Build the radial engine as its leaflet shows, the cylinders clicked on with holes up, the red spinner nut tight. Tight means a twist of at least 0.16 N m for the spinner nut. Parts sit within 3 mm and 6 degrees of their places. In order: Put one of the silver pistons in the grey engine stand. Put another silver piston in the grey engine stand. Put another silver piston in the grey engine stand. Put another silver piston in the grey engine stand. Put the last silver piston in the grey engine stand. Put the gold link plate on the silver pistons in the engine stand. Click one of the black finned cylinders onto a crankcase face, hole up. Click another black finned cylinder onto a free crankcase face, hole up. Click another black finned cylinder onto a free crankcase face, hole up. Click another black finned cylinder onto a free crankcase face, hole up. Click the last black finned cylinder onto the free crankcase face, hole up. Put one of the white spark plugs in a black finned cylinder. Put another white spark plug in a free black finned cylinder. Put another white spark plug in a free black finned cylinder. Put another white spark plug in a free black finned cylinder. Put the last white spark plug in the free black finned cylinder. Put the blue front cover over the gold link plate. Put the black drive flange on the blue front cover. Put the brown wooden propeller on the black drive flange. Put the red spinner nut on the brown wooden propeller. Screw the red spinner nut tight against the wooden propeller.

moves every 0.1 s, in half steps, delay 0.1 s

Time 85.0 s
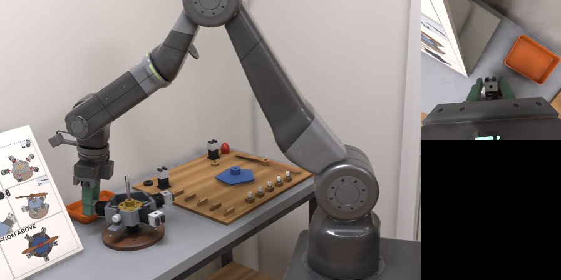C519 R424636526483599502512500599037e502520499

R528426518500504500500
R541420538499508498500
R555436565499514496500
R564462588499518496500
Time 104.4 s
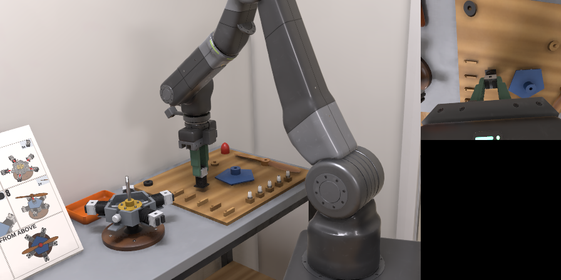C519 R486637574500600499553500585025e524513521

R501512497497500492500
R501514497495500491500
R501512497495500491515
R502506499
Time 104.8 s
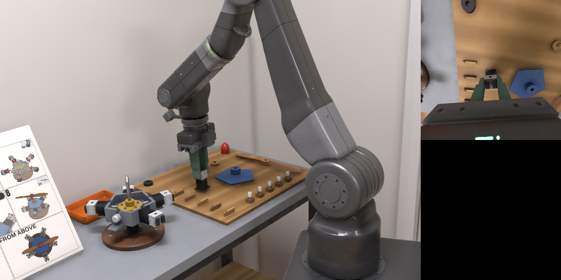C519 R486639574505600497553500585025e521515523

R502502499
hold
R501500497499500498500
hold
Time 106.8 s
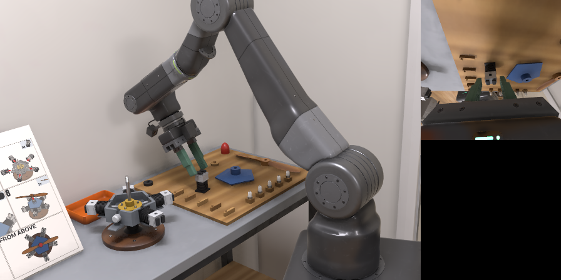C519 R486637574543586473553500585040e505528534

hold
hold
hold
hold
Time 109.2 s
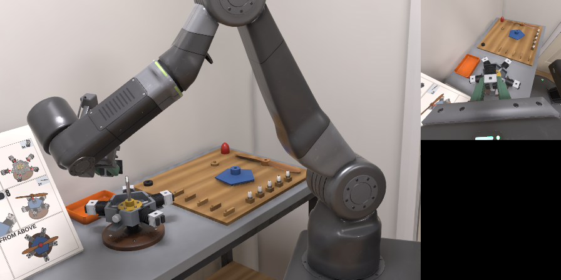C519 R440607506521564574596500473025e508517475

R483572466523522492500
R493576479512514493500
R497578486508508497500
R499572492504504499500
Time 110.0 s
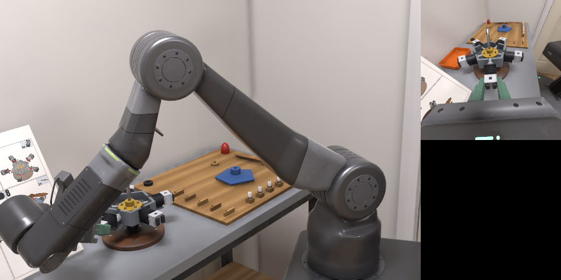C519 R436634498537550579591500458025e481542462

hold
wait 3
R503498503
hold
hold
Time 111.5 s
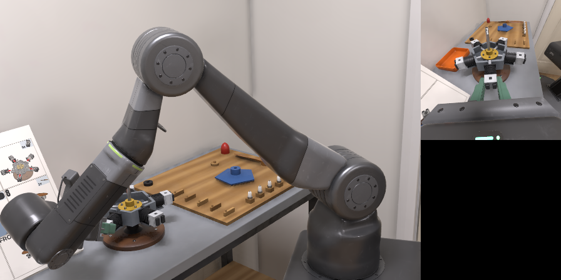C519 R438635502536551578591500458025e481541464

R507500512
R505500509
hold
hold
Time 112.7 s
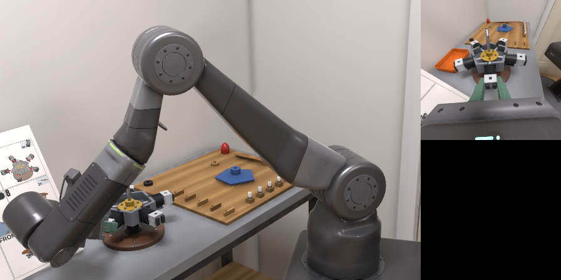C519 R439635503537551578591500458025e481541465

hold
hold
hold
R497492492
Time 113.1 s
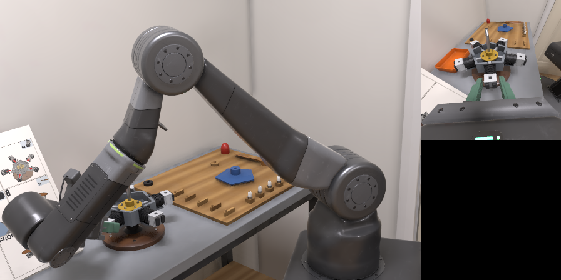C519 R439635503536551578591500458037e481541465

R488480472
R493466462494492502487
R513452466483476506500
R543450495474462510500
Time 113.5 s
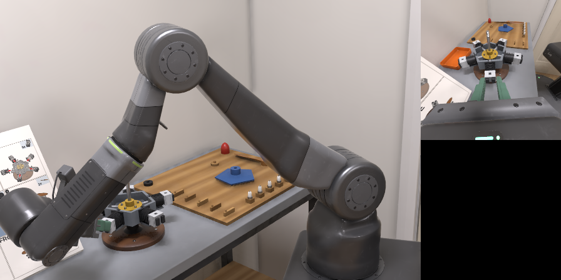C519 R437630497532553578593499462024e483539463

R570468534467456510500
R584488563466454506500
R588496572465454504500
R590498572466454500500
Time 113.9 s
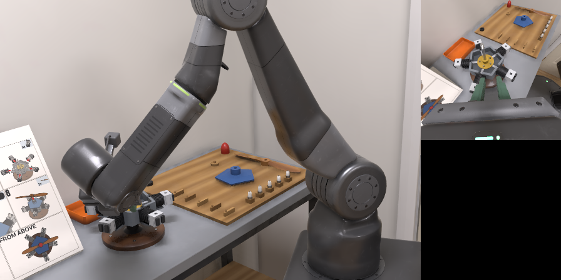C519 R452625505504572569600499494024e507518471

R592498571467454497500
R594498570468454494500
R595498568468456493500
R590498565471458489500
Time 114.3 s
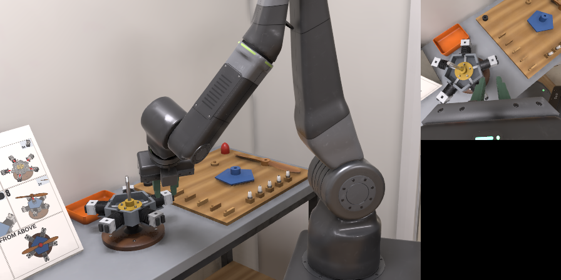C519 R471624520486587548596500528024e535505486

R581498560474462488500
R575498556478464487500
R575498556480464486500
R578500557479464484500
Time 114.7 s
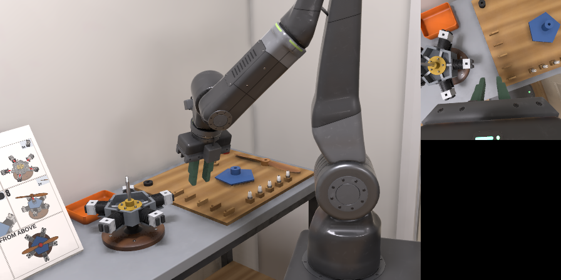C519 R489624533483595526584500555024e555502491

R582504557480462480500
R586512560479460478500
R581528560481462477500
R573546554486468478500
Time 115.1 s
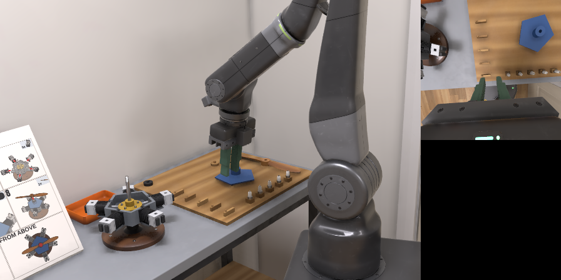C519 R507626545490599507565501576024e558502492

R554556538489476483500
R531554521494486489500
R512540509
R503518501501498497500
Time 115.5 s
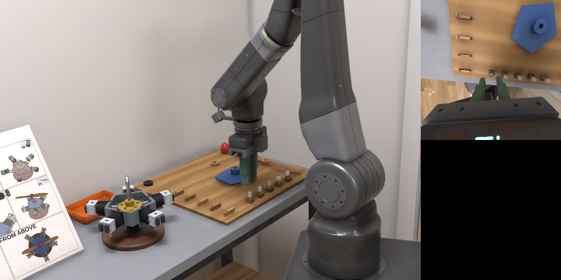C519 R517637552499600499553501585024e546504503

hold
hold
hold
hold
R499502498
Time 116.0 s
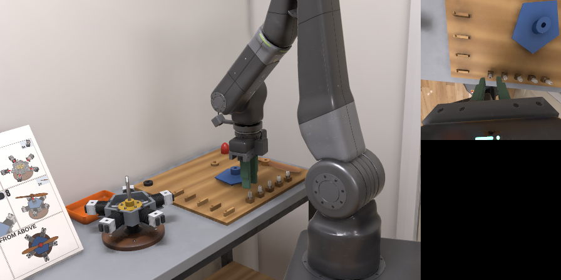C519 R517638552500600500553500585024e544504505

hold
R497500499
hold
hold
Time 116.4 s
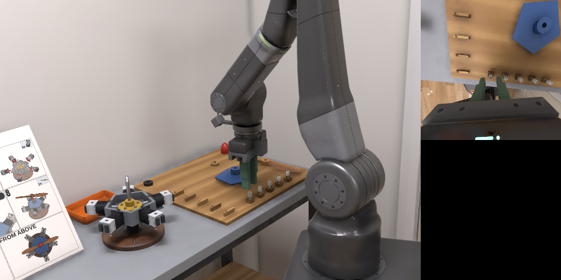C519 R516638552500600500553500585024e544504506

R501514497
R501528497
R499532498
R500528500
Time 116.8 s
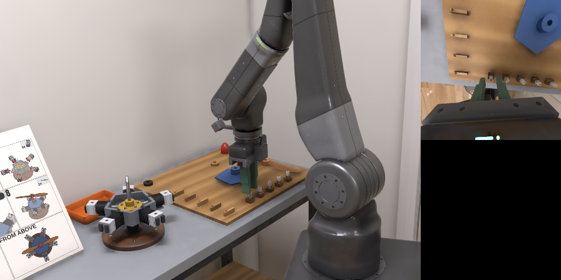C519 R517642552500600500553500585024e541505508

R502518499
hold
hold
R499498498500500500476
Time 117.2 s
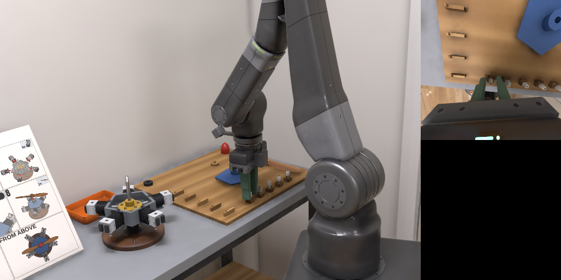C519 R517645552500600500553500585024e538507511

hold
hold
hold
hold
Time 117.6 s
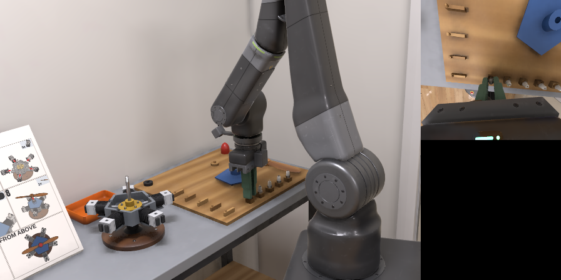C519 R517645552500600500553500585008e538506511

hold
R500498500
R500486500
R497472497
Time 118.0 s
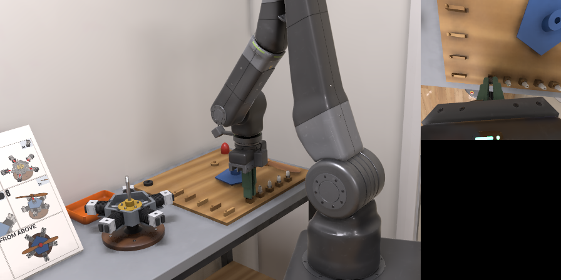C519 R516645552500600500553500585008e538506511

R480464490500494500500
R458462483500486500500
R438464476500480500500
R423466468500478500500
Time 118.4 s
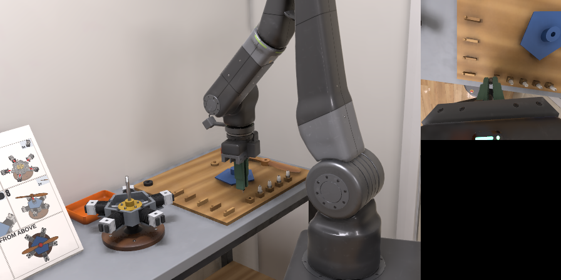C519 R510637550500600500547500588008e542505505

R411466464500474500500
R404464463498470501500
R401466461498470501500
R400470460498470501500
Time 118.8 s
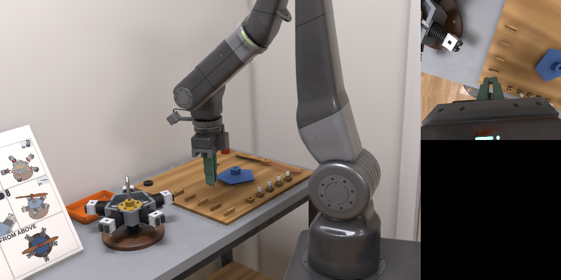C519 R491630542501600500528500596008e540504501

R404474463498470501500
R411480466499472503500
R433492473499480503500
R455502480501486502500
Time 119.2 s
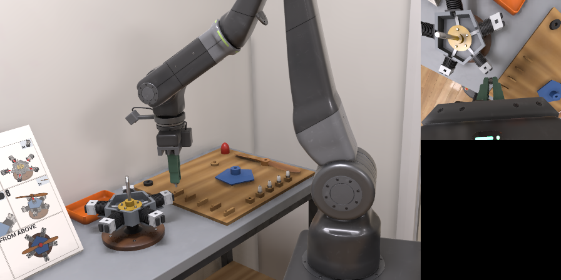C519 R473625536501600500510500600008e533506499

R478504491500492500500
R493502498
hold
hold
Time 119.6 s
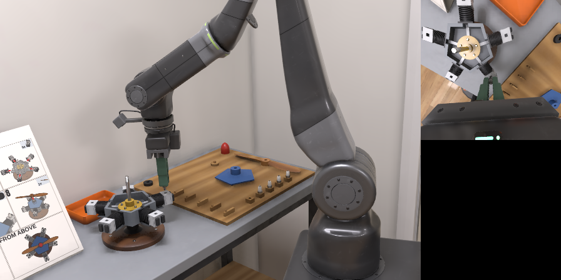C519 R467626533500600500503500600008e529507499

hold
hold
R504498499
hold
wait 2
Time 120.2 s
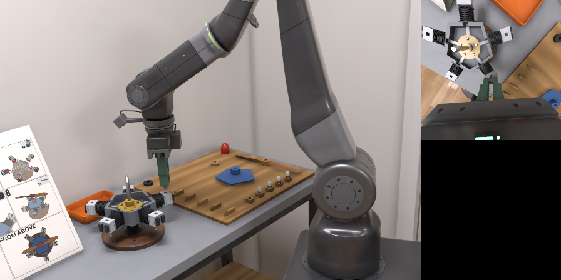C519 R467626533500600500503500600008e529507499

R502504499
R503510501
R501514502498500501500
R500514500
R502512499500500500500
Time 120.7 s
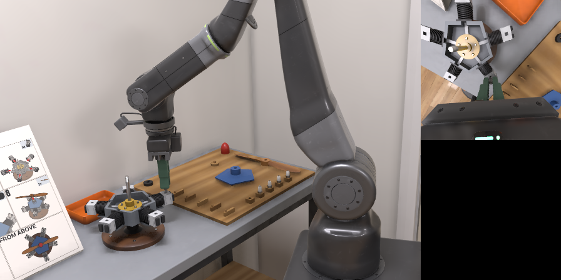C519 R467628533500600499503501600008e527508500

R502512499
R502508499
hold
hold
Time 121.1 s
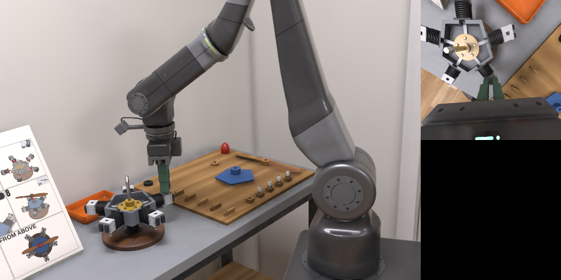C519 R467630533500600499503501600008e526508500

R502502499500500500515
R502502499500500500513
hold
hold
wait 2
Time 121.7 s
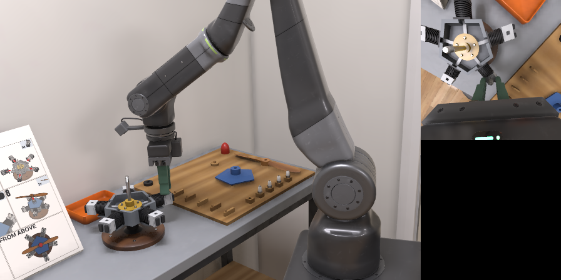C519 R467630533500600499503501600021e526508500

R500490500
R500476500
R515454507500500500503
R538434518
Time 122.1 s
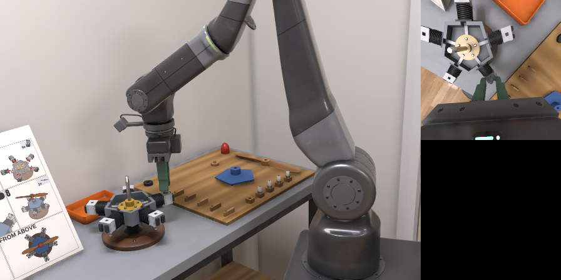C519 R467627533500600499503501600021e527508500

R568444531
R597478544
R612512551
R615534552
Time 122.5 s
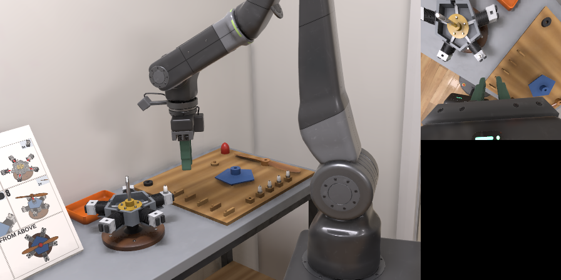C519 R483619541500600499503501600024e541504498

R613544553502500499500
R610546552
R607546549
R600548547
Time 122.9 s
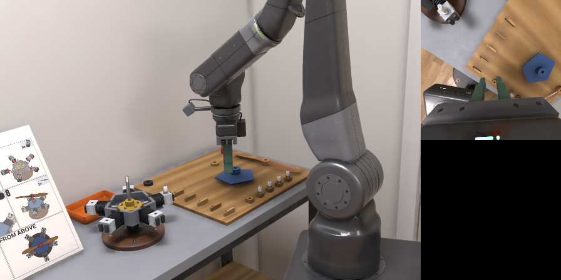C519 R504626551499600499503501600024e547503500

R584548538
R559544528
R535532515
hold
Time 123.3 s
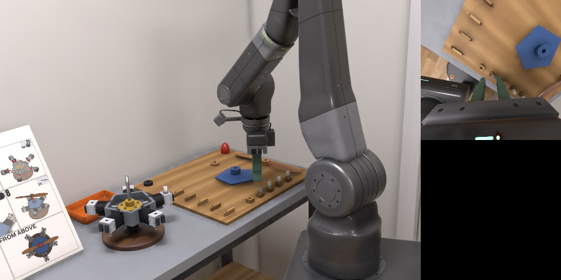C519 R523637559500600499503501600024e545504507

hold
R500500500
hold
R500508500
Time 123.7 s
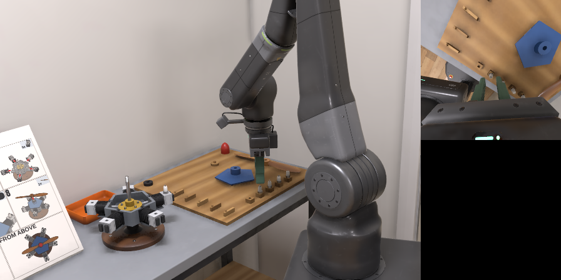C519 R524638560500600500503500600024e545505509

R500520500
R500530500
R500532500
R499524498501500502476
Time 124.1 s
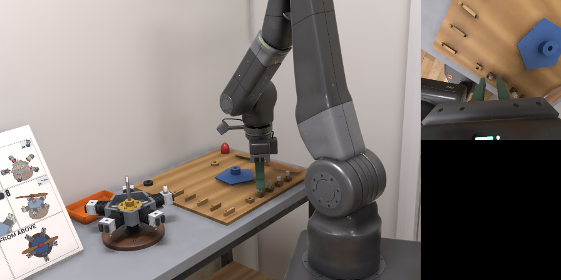C519 R524643560500600500503500600024e542506513

R499512498
hold
hold
hold
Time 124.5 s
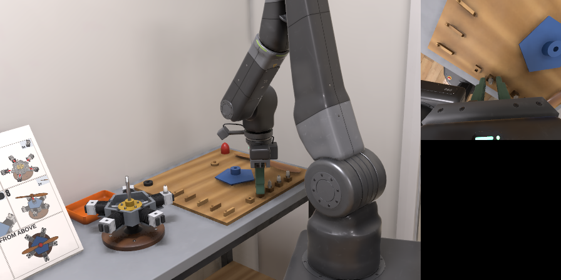C519 R523645560499600500503500600018e539507515

hold
hold
hold
R499492498
R499478498
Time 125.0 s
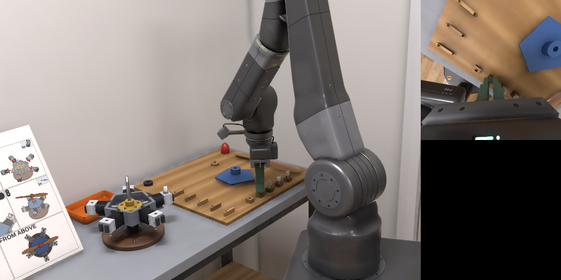C519 R523645560499600500503500600008e540507515

R492462496
R475452490
R453454481
R431460474
